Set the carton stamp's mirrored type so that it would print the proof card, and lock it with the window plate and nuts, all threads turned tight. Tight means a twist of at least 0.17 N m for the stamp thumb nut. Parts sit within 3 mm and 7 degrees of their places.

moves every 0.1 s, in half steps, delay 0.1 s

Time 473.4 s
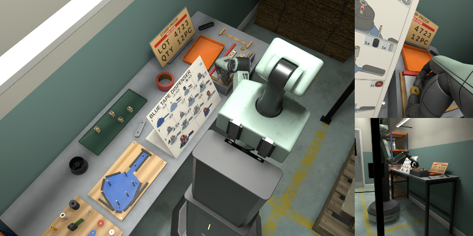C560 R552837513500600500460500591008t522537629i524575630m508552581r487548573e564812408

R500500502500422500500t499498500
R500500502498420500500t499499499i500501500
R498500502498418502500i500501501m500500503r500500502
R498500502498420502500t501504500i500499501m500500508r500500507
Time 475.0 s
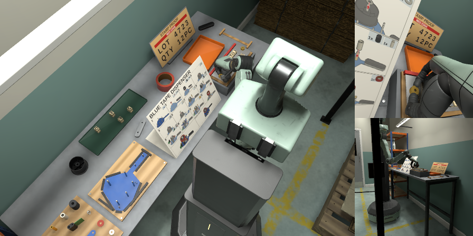C560 R552837513499600500461500592006t522538628i524574630m508552578r486550570e564812408

R498500500502492498500t501500500i499501500
R498500502500458498500t501500500i499501500
R500500502498438500500t500499500i500501500
R500500502498428500500t500498500i500502500
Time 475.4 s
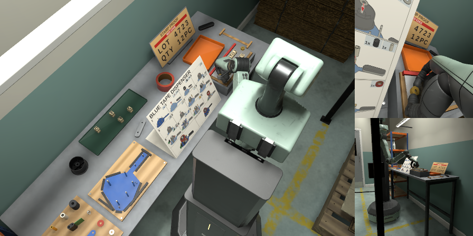C560 R552837513500600501460500592008t522537629i524575630m508552581r487548572e564812407

R498500502500422500500
R498500502500418502500m500500502r500500502
R498500502498418502500i500501500m500500504r500500504
R500498502498422500500i500498501m500500508r500500507
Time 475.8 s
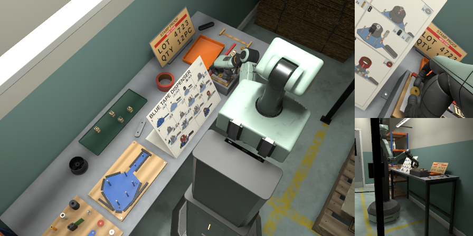C560 R551837513500600501416500554011t522535629i524577630m508552581r487548573e569807420

R500498500498430500500t500504499i500497500m500500506r500500505
R498498498498460500500t501510496i501492496m500501500r500501500
R500498500500510500500t500501500i500499500m500501501r500500501
R500500500500552500500t500501499i500498500m500500501r500500501
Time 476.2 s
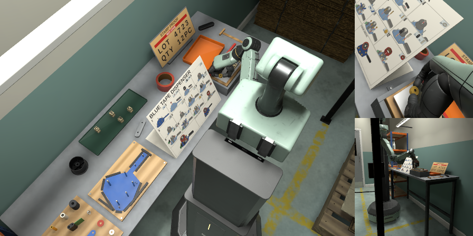C560 R551837513500600500401500511008t522537628i524575630m508552589r487548579e571799432

R500498498500574500500t501505498i501495499m500500498r500500498
R502500496500582500500t501509496i501491496
R502500498500582500500t501507497i501494497m500500496r500500496
R500500498500580500500t501507498i501494498m500500496r500500497
